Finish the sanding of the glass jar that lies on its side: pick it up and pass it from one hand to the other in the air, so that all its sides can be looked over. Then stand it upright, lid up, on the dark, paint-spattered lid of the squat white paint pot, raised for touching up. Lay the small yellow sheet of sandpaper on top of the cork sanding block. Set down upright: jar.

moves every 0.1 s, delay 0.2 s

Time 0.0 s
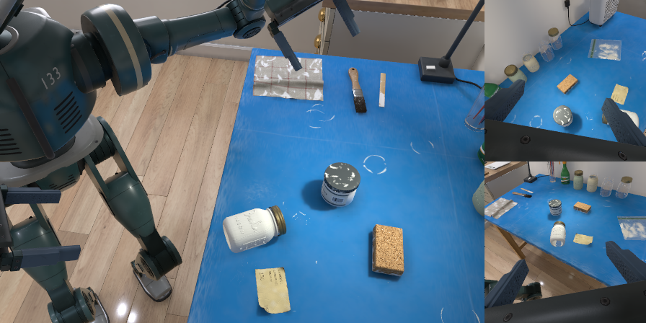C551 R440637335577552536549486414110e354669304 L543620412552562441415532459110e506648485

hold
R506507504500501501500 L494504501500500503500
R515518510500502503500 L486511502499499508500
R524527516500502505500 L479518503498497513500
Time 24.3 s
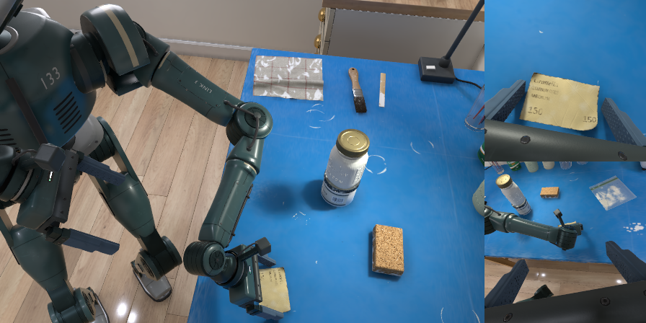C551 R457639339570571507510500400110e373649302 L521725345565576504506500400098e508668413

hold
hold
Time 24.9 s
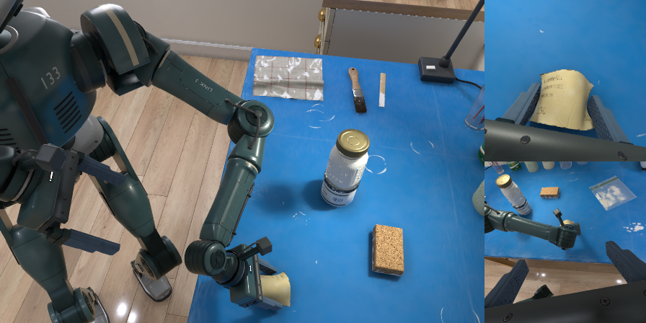C551 R457639339570571507510500400110e373649302 L521725345565576505507500400069e508667413

L517467505499502500500e514472511
L531468511500504499500
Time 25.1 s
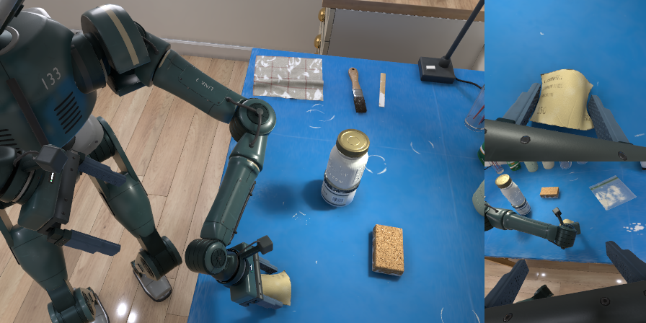C551 R457639339570571507510500400110e373649302 L521722345564576504506501400068e509666413

L544478515500505499500
L550489517500506500500
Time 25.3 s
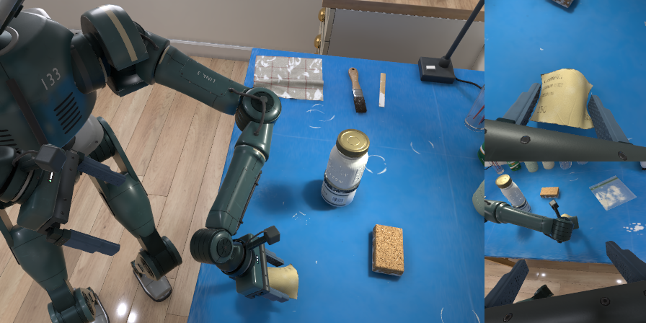C551 R457638339570571507510500400110e373649302 L528713348565576502503500400068e514657418

L553495518500506499500
L553497518500506499500
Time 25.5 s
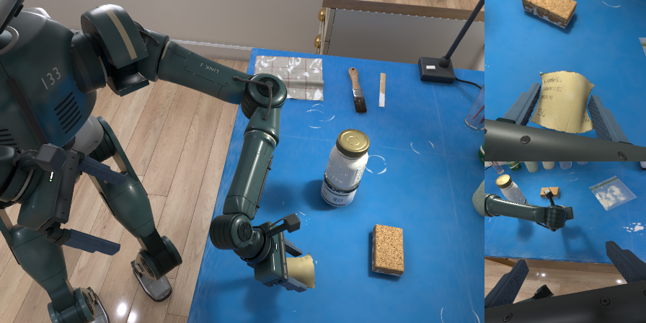C551 R457639339570571507510500400110e373649302 L539711351565576500499500400068e516655425

L553498518499506499500
L553498518499506499500
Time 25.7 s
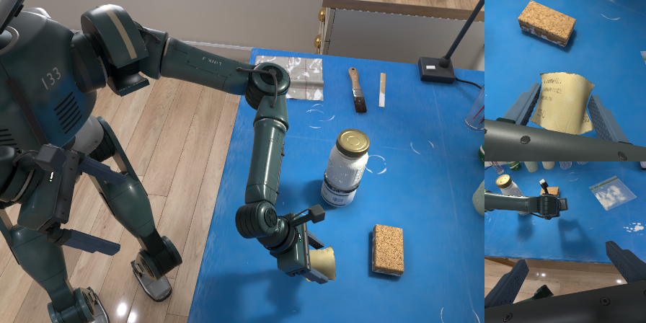C551 R457639339570571507510500400110e373649302 L548710354566576498496501400068e517654428

L553498518500506499500
L552498517500506499500e502493512
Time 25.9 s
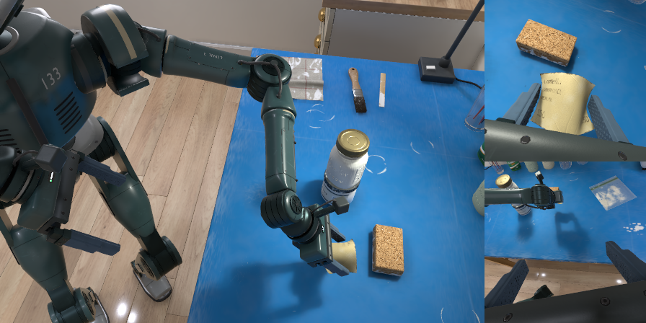C551 R457639339570571507510500400110e373649302 L559710358566575494491500400068e518653433

L548502516499506499500
L544506515499505499500
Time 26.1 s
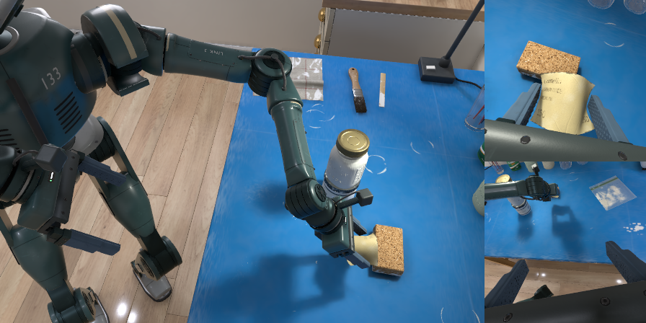C551 R457639339570571507510500400110e373649302 L571709361566575492487501401068e518652437

L529514510500503499500
L514518505500502499500
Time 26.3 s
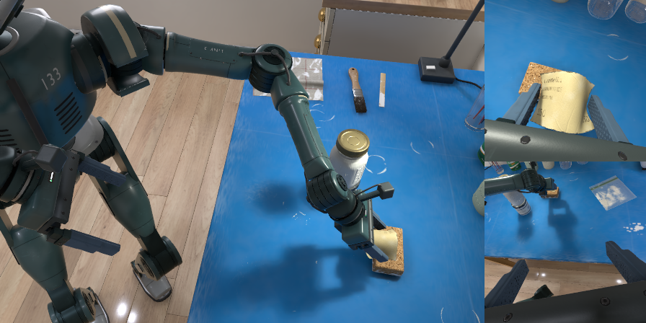C551 R457639339570571507510500400110e373649302 L584710366566575488482500402068e519651440

L504513501
hold
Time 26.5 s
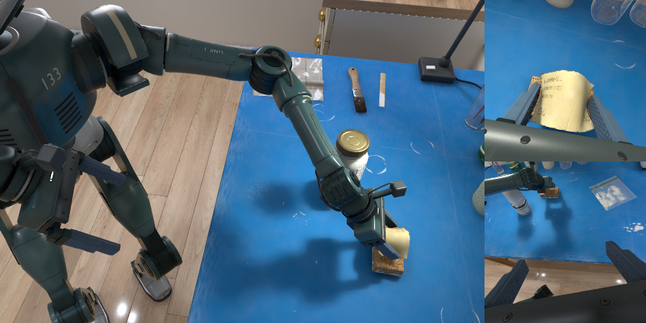C551 R457639339570571507510500400110e373649302 L587714367566574487480500402068e518652439

hold
hold
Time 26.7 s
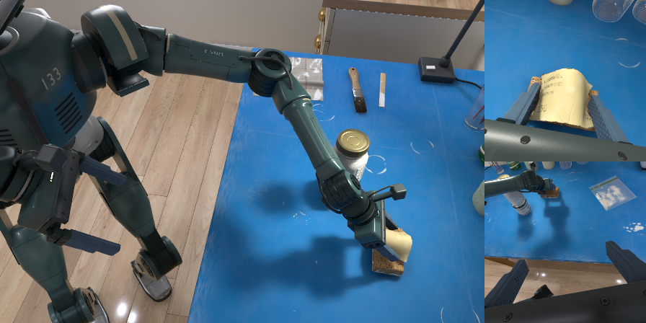C551 R457639339570571507510500400110e373649302 L588715367566574487480500402068e518653439

L500501500
hold
hold
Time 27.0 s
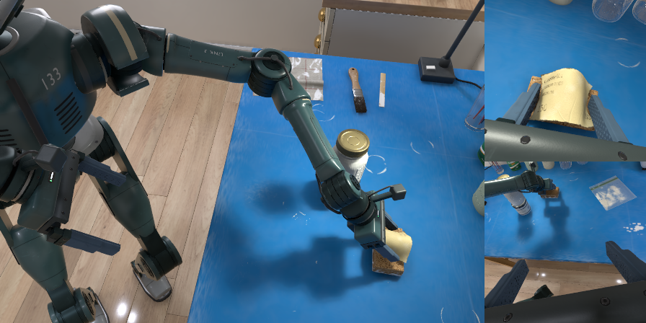C551 R457639339570571507510500400110e373649302 L588716367566574487480500402068e518653439

hold
L500500500500500500540
L500500500500500500540
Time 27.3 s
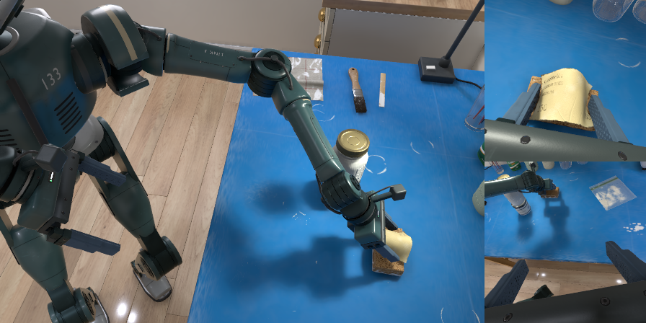C551 R457639339570571507510500400110e373649302 L588716367566574487480500402068e518653439

L500500500500500500540
L500500500500500500532
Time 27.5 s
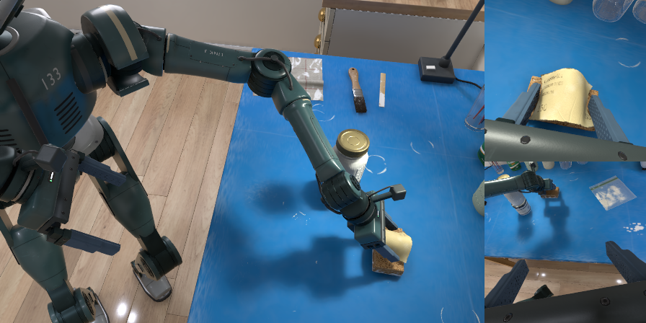C551 R457639339570571507510500400110e373649302 L588716367566574487480500402077e518653439

hold
hold
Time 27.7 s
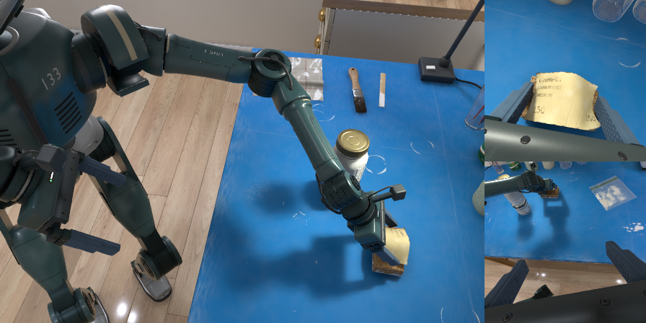C551 R457639339570571507510500400110e373649302 L588716367566574487480500402095e518653439

hold
hold
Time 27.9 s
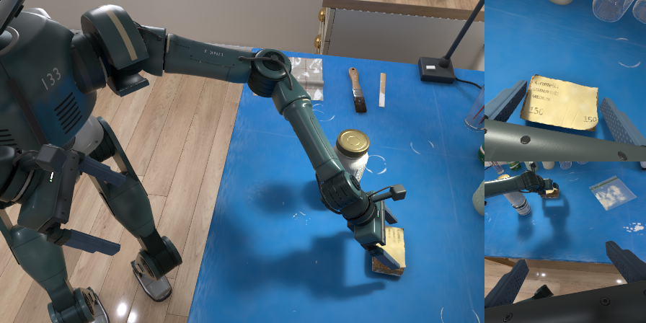C551 R457639339570571507510500400110e373649302 L588716367566574487480500402109e518653439

L499497500
L498484500
L495470501
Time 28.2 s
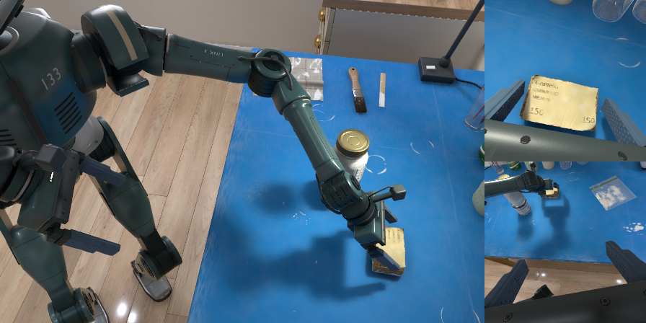C551 R457639339570571507510500400110e373649302 L587716367566574487480500402109e518653439

L489461502
L484460503
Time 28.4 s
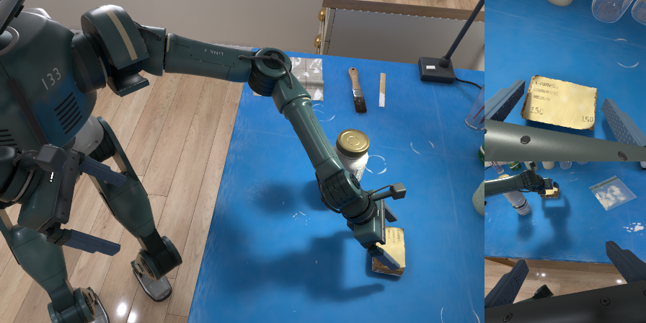C551 R457639339570571507510500400110e373649302 L587713367566574487480500402109e519652439

L485466503
L488476502
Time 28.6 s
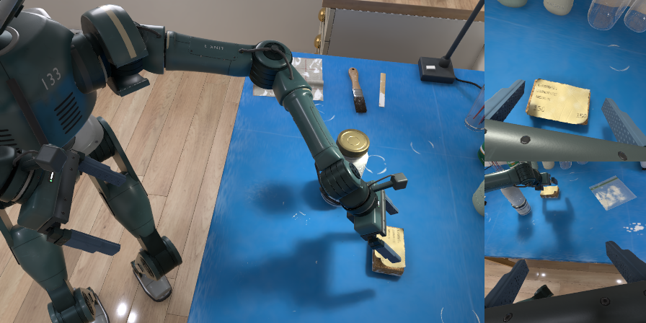C551 R457639339570571507510500400110e373649302 L584702367566574487480500402109e519647444

L494488501
hold
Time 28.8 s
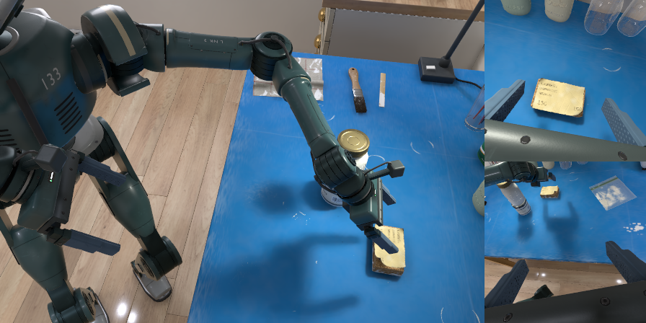C551 R457639339570571507510500400110e373649302 L582697368566574487480500402109e519646446

hold
hold
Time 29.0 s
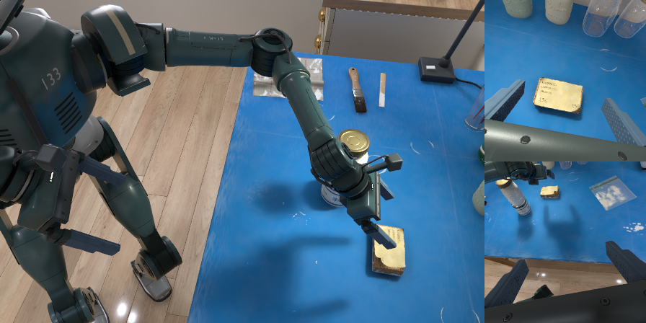C551 R457639339570571507510500400110e373649302 L580693368566574487480500402109e519645447

hold
hold
L500501500
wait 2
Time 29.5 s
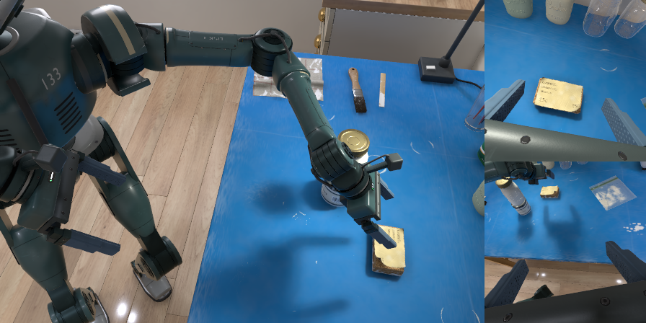C551 R457639339570571507510500400110e373649302 L580694368566574487480500402109e519645447

hold
hold
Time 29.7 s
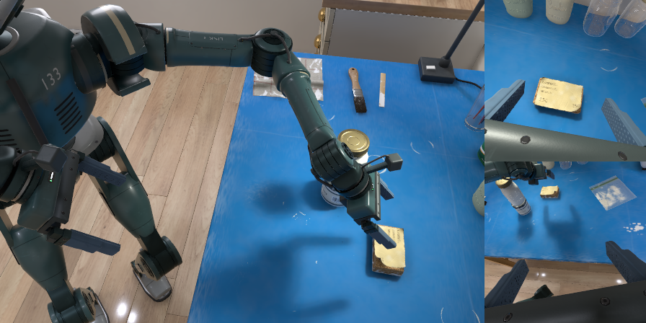C551 R457639339570571507510500400110e373649302 L580694368566574487480500402109e519645447

hold
hold
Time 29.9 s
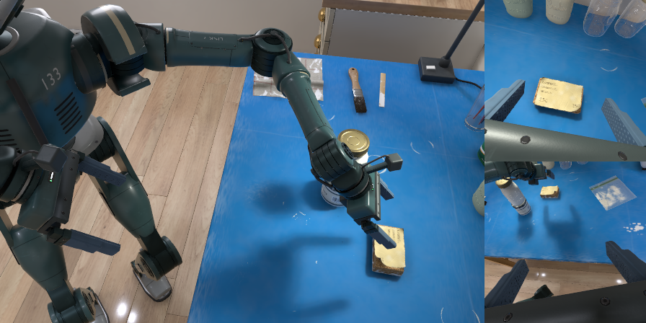C551 R457639339570571507510500400110e373649302 L580694368566574487480500402109e519645447

hold
hold
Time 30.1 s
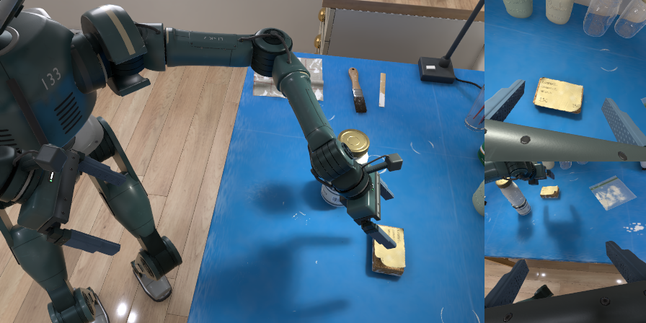C551 R457639339570571507510500400110e373649302 L580694368566574487480500402109e519645447

hold
hold
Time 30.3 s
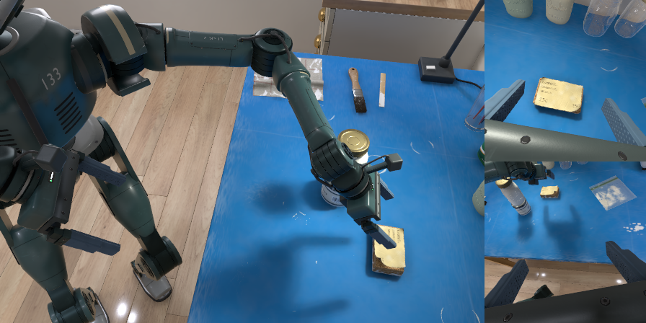C551 R457639339570571507510500400110e373649302 L580694368566574487480500402109e519645447

done
